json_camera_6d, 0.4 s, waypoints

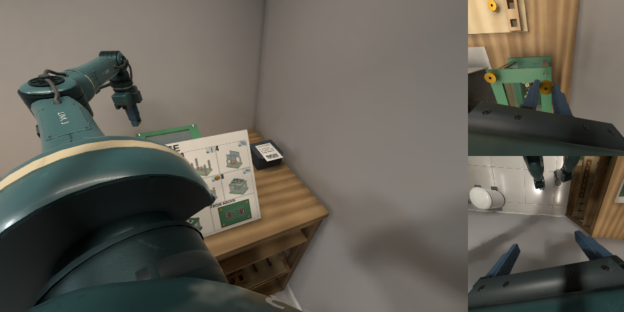R 315 127 95, 0 78 62, -61 -49 62, 110. L -383 -136 695, 0 78 63, -8 -62 78, 25. Base. Head 53 38. Camera 542, 0 -78 -62
{"right": {"position": [0.315, 0.127, 0.095], "rotation": [-0.796, 0.376, -0.474, -0.606, -0.495, 0.623], "gripper": 0.110}, "left": {"position": [-0.383, -0.136, 0.695], "rotation": [-0.996, 0.055, -0.065, -0.085, -0.623, 0.778], "gripper": 0.025}, "base": [0.000, 0.000, 0.000], "head": [0.920, 0.671]}

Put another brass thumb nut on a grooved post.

{"right": {"position": [0.315, 0.127, 0.095], "rotation": [-0.796, 0.376, -0.475, -0.606, -0.495, 0.623], "gripper": 0.110}, "left": {"position": [-0.387, -0.113, 0.709], "rotation": [-0.996, 0.054, -0.065, -0.084, -0.623, 0.778], "gripper": 0.000}, "base": [0.000, 0.000, 0.000], "head": [0.919, 0.670]}
